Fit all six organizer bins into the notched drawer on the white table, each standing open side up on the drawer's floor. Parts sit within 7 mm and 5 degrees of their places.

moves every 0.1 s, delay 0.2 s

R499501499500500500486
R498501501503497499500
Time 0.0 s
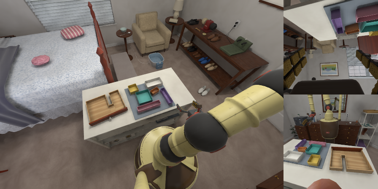C557 R591693351488549586401498487132e593557288

R495502504507493497472
R493503507511489495500
R490504510515486494460
R489504511518484494464
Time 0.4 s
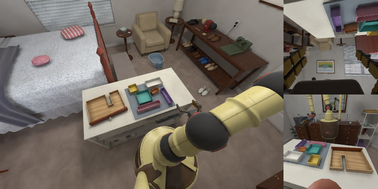C557 R590694354481542589403504478126e598562290

R487505511519483493460
R487504512520482493466
R487504512519482493462
R488505512519482493500
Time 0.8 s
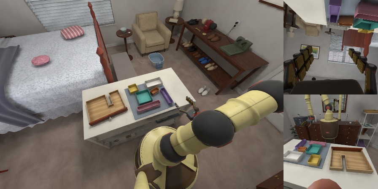C557 R585695359462521590412523458091e609578296

R487505512519482492466
R487505512519482493500
R488504511519482493470
R488505511519483493500
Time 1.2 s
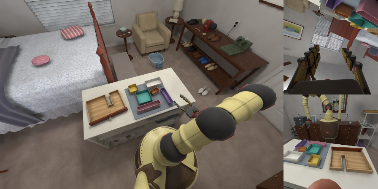C557 R580697365440502580430546446054e614593305

R488505511519483492481
R488505511519482492500
R488504511519482492500
R488505511519483493500
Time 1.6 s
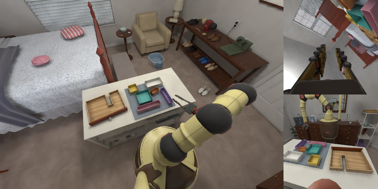C557 R575698369420491560451568446027e613604316

R488505511519483493500
R489505511519483492500
R489505511518483492500
R489505510518482492500
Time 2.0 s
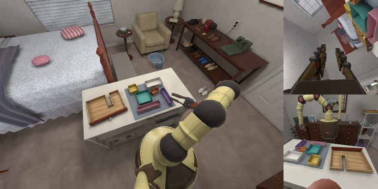C557 R571700374407487533473587458027e609612328

R489505510519482492500
R489505511519483492500
R489505511519483493500
R489506510519482492500
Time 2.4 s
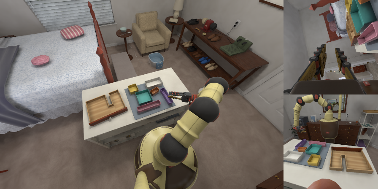C557 R567702379400494505493598479027e602617338

R490505510519482492500
R490505511519482492500
R490505511518482492500
R489506511518483492500
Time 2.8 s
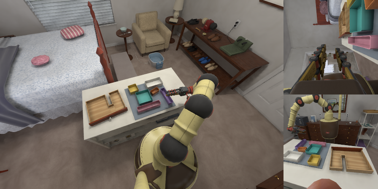C557 R563705384403507478506600507027e594618346

R490506511519483492500
R490506511519482492500
R490505511519482492500
R490505511519482492500
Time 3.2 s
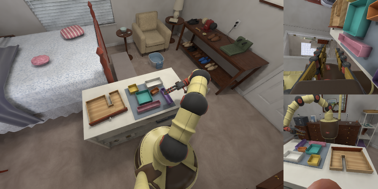C557 R559707389413527458511592536027e584616352

R491505512519482492500
R491506512519482492500
R491505512520482492500
R491505512520483492500
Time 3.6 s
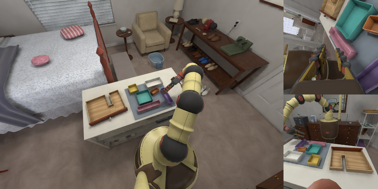C557 R555710395431549448508577563027e574610355

R490505512519483492500
R490505513519482491500
R490505513519482491500
R490505513519482492500
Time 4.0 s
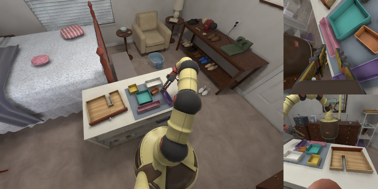C557 R551712400452571449496556583027e563601355

R491505513519482492500
R491506513519482492500
R490506514520483492500
R490507514520483492500
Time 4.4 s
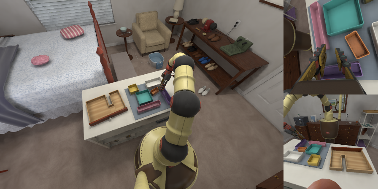C557 R548715406473588461477533592027e552591351

R490507513519482492500
R490510513519482492500
R490512513519483492500
R491515510516486494500
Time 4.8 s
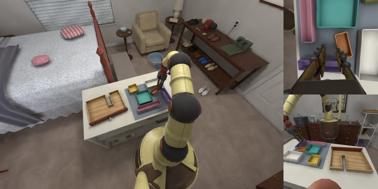C557 R544719413492598483456511589026e544584345

R494516507511491496500
R497513503506495498500
R499506501503498499500
R500501499
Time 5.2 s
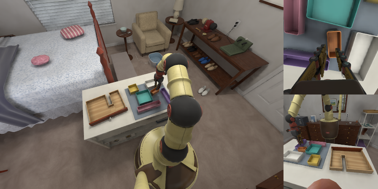C557 R542725417500600499443501582027e540584342

hold
hold
hold
hold
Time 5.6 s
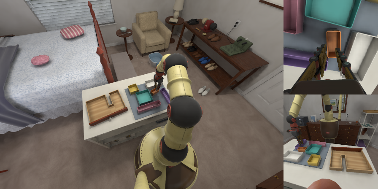C557 R542725417500600500442500582027e539583342

R500501498
hold
R500501498
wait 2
R501508496
R502517494
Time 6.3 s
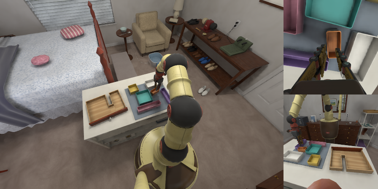C557 R542725416500600500442500582027e540583342

R502525492
R502528493
R501527494
R500523497501500500474
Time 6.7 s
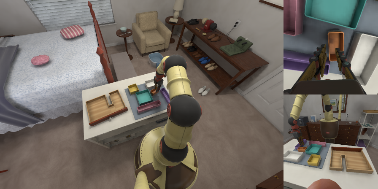C557 R542733414500600500442500582027e540589344

R500519498
R500516498
R500509499
hold
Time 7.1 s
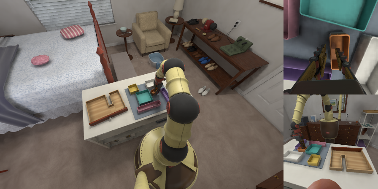C557 R542742413500600500442500582026e540594347

R500500499
hold
hold
R500488499
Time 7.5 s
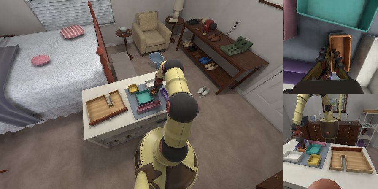C557 R542744414500600501442499582003e540595347

R500474499
R499457500
R497449497
R488447494
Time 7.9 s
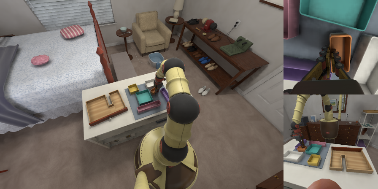C557 R543737413500600501442499582002e540587343

R477453489
R463470484499501500500
R452486479499502500500
R447497476499502500500
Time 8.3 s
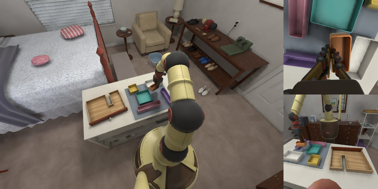C557 R536716411500600501442499582002e535574334

R446498476499502501500
R447499475499502501500
R447500475500502501500
R447500475500502501500
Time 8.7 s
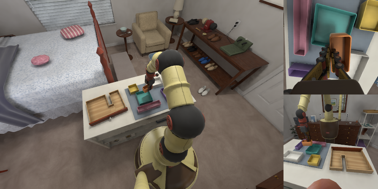C557 R514714401501600500445500584002e524570329

R447500475500502502500
R447501476500502502500
R447502475499502501500
R447501475499502501500
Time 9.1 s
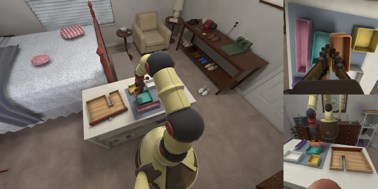C557 R492713392501600501448500585002e514569324

R447501476500502501500
R447502476500502501500
R447502475500502501500
R447502475499502502500
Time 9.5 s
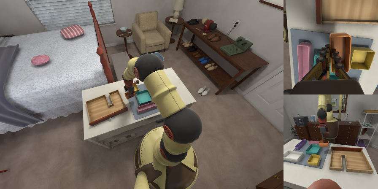C557 R469714382501600501450500587002e502569319

R448502476499502502500
R448502477500502501500
R448503476500502501500
R448503475500502501500
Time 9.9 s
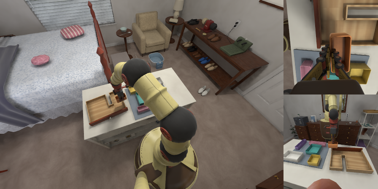C557 R447715373501600500453500588002e491572316

R449505476500502502500
R456514479500502502500
R466524483
R480528491499501501500
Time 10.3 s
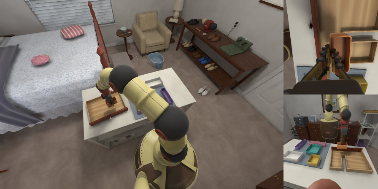C557 R425717363501600501456500590002e479577312

R492525497
R500515499
hold
hold
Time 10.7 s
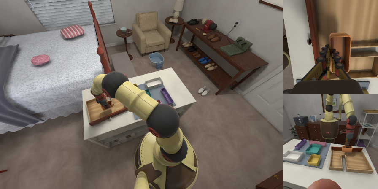C557 R418727360501600500457501590002e474584314

hold
hold
hold
R501500501
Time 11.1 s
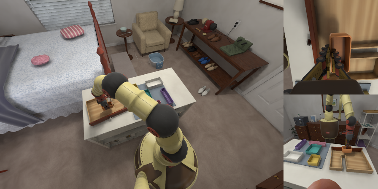C557 R417728360500600500457500590002e474584314

R502500501
hold
hold
hold
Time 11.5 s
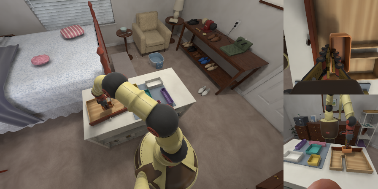C557 R417728360500600500457500590002e474584314

R505501501500499500500
R508503503499499500500
R507505502
R504505501
R502507499
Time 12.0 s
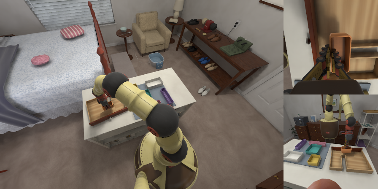C557 R419728361500600499456501590002e475585315

R501510499
R501514499
R501516500
R501519501
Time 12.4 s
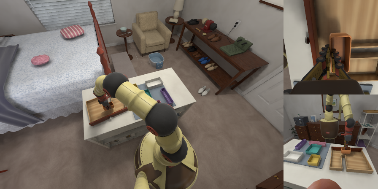C557 R419732361501600499456501590002e473588316

R502521501
R501519501
R500515501
R501509500
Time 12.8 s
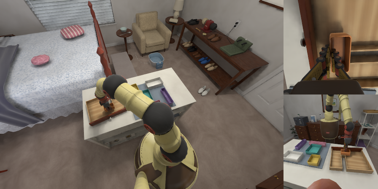C557 R419741361501600499456502590002e471594318

R502506499
hold
hold
R501502500500500500520
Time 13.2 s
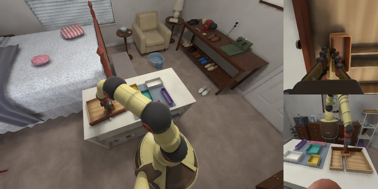C557 R419744362501600499456501590002e470595319

hold
hold
hold
hold
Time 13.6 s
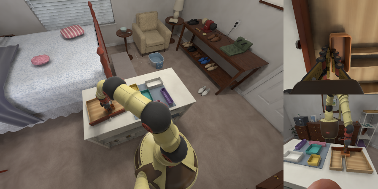C557 R419744362501600500456501590002e470596319

hold
hold
hold
hold
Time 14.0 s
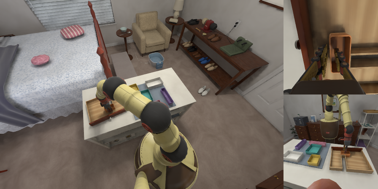C557 R419745362501600499456501590026e470596319

hold
R501488499
R502475499
R504460500
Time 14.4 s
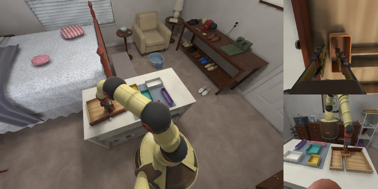C557 R419743361501600499456501590026e471595318

R510453501500502500500
R522455504500507501500
R537465506500510502500
R549480508500513502500
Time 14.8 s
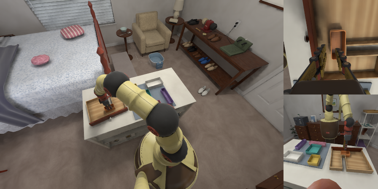C557 R424725362500600500460500592026e478581315

R554491509501515502500
R556499509501516502500
R555500509501515502500
R556501509501515502500
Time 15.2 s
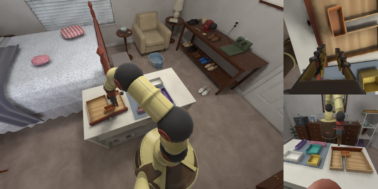C557 R444719366495600502480497598026e492571314

R557501509501516502500
R556500509501516502500
R556500509501515502500
R556501509501515502500
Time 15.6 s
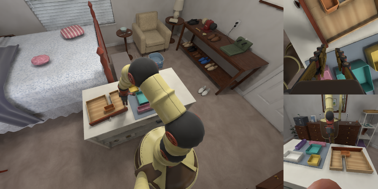C557 R468719369492600504503496600026e505566314

R557501509501516502500
R557501509501516502500
R556500509502515502500
R556501509502515501500
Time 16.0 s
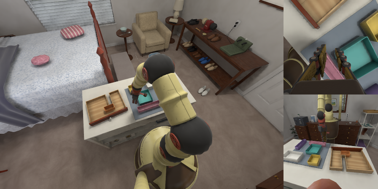C557 R491719373489599508526495596026e518564315

R556500509501516501500
R557501509501516502500
R557501509501515502500
R557501508501515502500
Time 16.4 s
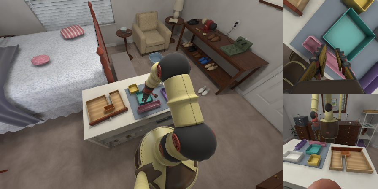C557 R514719377487598512548495588026e530563314

R556501509502516501500
R556501509502516501500
R556501508501516501500
R556501509501516502500
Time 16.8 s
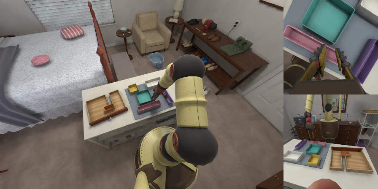C557 R537719381487598517567496575026e542565313

R556501509501515502500
R556503508501515502500
R555504509501516501500
R553509510501516501500
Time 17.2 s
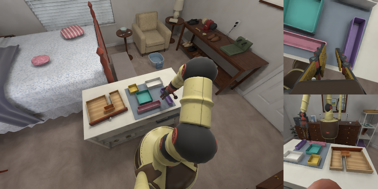C557 R561719385487597521582498558026e553567314

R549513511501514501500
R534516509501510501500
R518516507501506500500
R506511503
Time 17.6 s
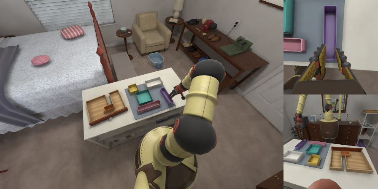C557 R580724389488596525592501540026e562573317

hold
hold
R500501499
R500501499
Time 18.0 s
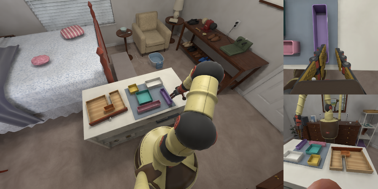C557 R582726390489596525592500538026e564575319

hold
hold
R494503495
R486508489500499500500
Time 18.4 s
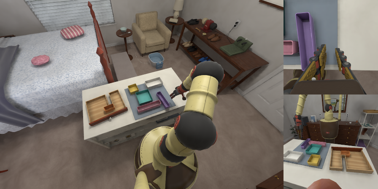C557 R582727390490596525592500538026e564575319

R478514482500497500500
R471517478500496500500
R474521481501496500500
R482525490501498500474
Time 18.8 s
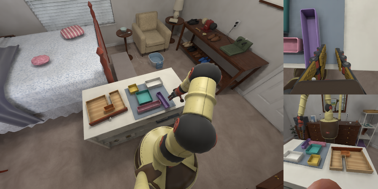C557 R573732384489596525591500541026e560577317

R490525499
R495522503
R498515503
R499507500
